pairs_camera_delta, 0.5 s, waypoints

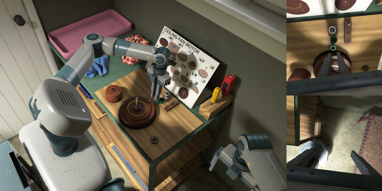R 297 304 829, 0 64 77, 62 60 -51, 128. L 65 5 1287, -9 74 67, 66 55 -52, 20. Base. Camera 1075, 0 -64 -76

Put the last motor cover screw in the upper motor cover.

R: position x=+1 y=+1 z=+0 | L: position x=+109 y=+12 z=+16 rotation rx=+7.2 ry=-5.3 rz=-12.4 | base forward=+0 left=+0 turn_left=+0.0
